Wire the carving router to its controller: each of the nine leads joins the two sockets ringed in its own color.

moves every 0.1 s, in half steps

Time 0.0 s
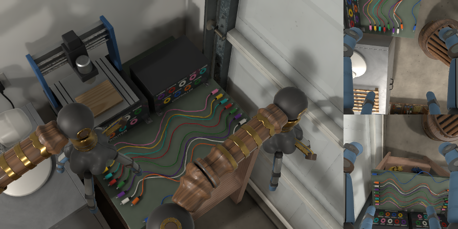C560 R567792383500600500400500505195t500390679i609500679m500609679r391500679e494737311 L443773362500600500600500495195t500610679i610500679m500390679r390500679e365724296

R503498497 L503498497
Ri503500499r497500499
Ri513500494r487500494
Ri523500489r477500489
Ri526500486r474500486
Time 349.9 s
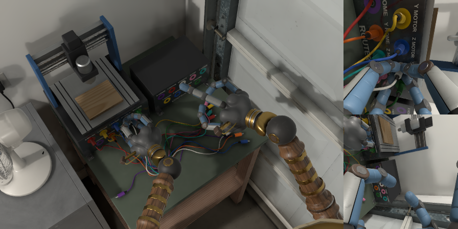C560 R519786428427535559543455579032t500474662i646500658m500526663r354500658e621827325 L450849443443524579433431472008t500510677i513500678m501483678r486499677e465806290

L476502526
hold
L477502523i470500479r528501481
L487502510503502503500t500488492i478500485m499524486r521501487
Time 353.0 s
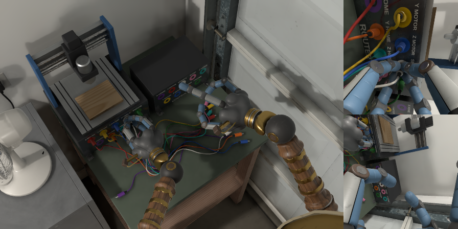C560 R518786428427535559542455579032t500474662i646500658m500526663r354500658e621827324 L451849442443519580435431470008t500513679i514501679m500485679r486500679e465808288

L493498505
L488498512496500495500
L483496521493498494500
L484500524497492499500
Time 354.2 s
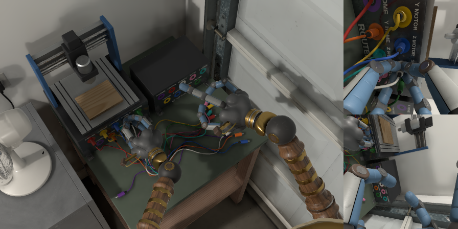C560 R519786428427535559543455579032t500474662i646500658m500526663r354500658e622827324 L451850442444519581434431470007t500513678i514501679m500486678r487501678e465807289

L482502523500496500500
hold
L479502522
L482500519
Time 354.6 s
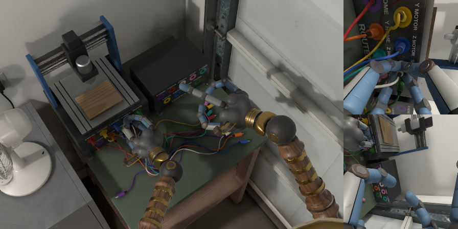C560 R518786428427535559542455579032t500474662i646500658m500526663r354500658e621827325 L451849442443518580435431469007t500513678i514501679m500486678r487501678e466807290

L490498507
L500498496e490500493
L501496493e492498497
L502496495
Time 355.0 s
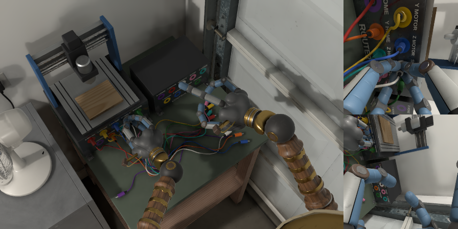C560 R518787429427535559542455579032t500474662i646500658m500526663r354500658e621827325 L451849442443519580435431469008t500513679i514501679m500486678r487500679e465808289

hold
hold
R500498496505500502500 L497498503t500482489i473499482m500525483r526500483
R500500496509500505500 L492500508t500483489
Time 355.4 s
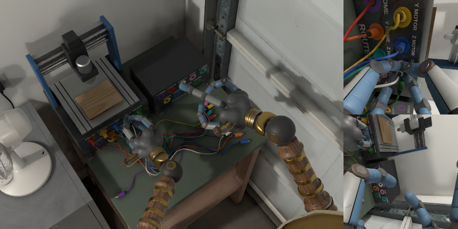C560 R518786428427532560543454578032t500474662i646500658m500526663r354500658e620828322 L451849442443519580435431469008t500513679i514501679m500486678r487500679e465807289

R500502496507500506500 L492500508t500488492i480499487m500518488r518500488
R499502498507500506500 L493500505t500499497i495499495m500505496r504500496
R498502501506500504500 L497498499t500506500i505499499m500495500r494500500
R497500499507500506500e491506480 L500498496t500507501i506499500m500493501r493499501
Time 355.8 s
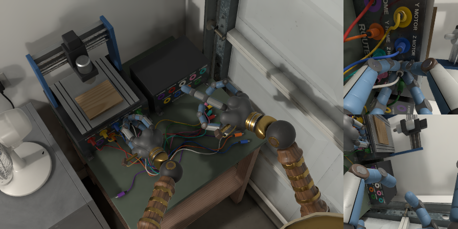C560 R518787429426527561545452575032t500474662i646500658m500526663r354500658e616830315 L451850442443519580435431470014t500517678i517501678m500483678r484501678e465807289

R498498496509500505500e512500488 L501496493t500506501i506498501m500493501r493499501
R502496495509500505500e542492501 L504494489t500503501i504499501m500497501r496499501
R504496494506500504500e582474523 L512488477t500500501i501500500r499500500
R502500495506500504500e613458542 L522484466499500498500t500499500
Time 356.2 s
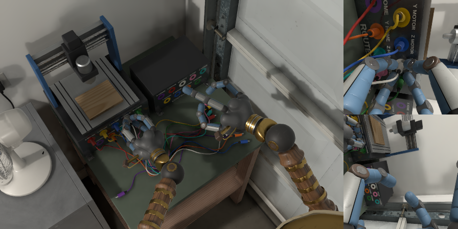C560 R518786429425521563547449572032t500474662i646500658m500526663r354500658e625828315 L453848439443519580434431470023t500521679i521500679m500479679r479500679e464809287

R499500494506500504500e597458541 L525476458498496495500
L526466454498492490500
R492516491500492491500t500505500m500495500 L515454450495488485500
R481546482500482470500 L497450449495482478500
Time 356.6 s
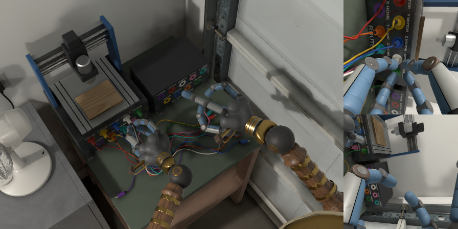C560 R517790427424523560542446573028t500477663i646500658m500524663r354500658e639822322 L457841429440528575430436468022t500520679i521500678m500479679r479500679e465814278

R477564477499474457500t500505500m500495500 L476450450492476471500t500506500i506500500m500495500r495500500
R474570476499472452500t500504500m500495500 L454456450488470464500t500512500i511500500m500489500r489500500
R474570476498472451500t500499500m500499499 L435462448487466460500t500516500i516500500m500484500r484500500
R472570475496472451500t500502499i499500501m500496498r502500502e515428614 L422466447486464458500t500514500i515500501m500484500r485500500
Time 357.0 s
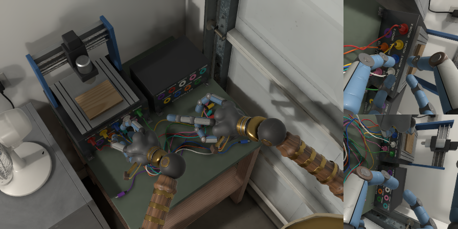C560 R512803422424545548512439578020t500480663i646500658m500519662r354500658e648811339 L446833417436551558423454456048t500534679i533500678m500467679r467500679e464815277

R503498501500500500500t500502500i500500499m500498500r499500500 L506502504502502504500t500509500 B500500500
Rt500502499i499500500m500497499r501500501 Lm500495500
Rt500504498i497500503m500493496r504500503 Lr498500500
Rt500507496i495500504m500489493r508500507
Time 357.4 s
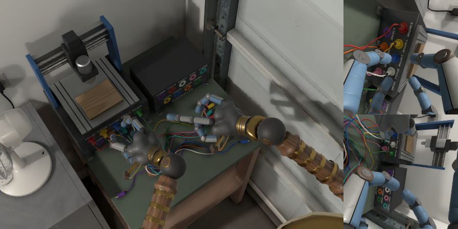C560 R512804423425546547512439578010t500484661i641500662m500514660r360500663e648810339 L449834420436546562424450458061t500541679i540500679m500460679r460500679e464815277

Ri493500505m500491494r508500507
R501498497t500504498i492500506m500494497r507500505
Rt500503499i492500506r506500504e484512494
Rt500502500i492500505m500499500r506500504e476520486
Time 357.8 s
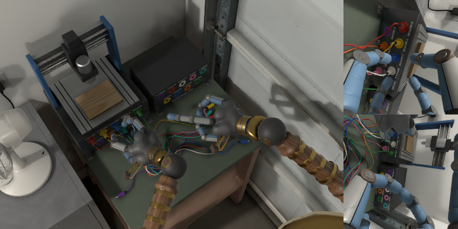C560 R513804423425546547512439578000t500490658i632500669m500507656r369500669e647811338 L450834420436546562424450459062t500541679i540500679m500460679r460500679e464815277

Ri494500504r506500504e474520485
R498498496i496500502r506500504
Ri495500503
Ri496500502r502500501
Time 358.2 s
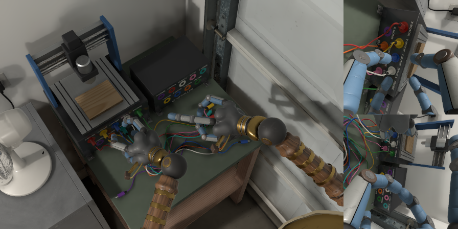C560 R513804423425546547512439579000t500490659i625500673m500507656r375500673e644814336 L449834420436546562424450458062t500541679i540500679m500460679r460500679e464815277

Ri496500502
Rt500494504i516500489m500509507r484500488
Rt500493504i519500487m500510507r483500488e484512494
Rr486500490e467526480
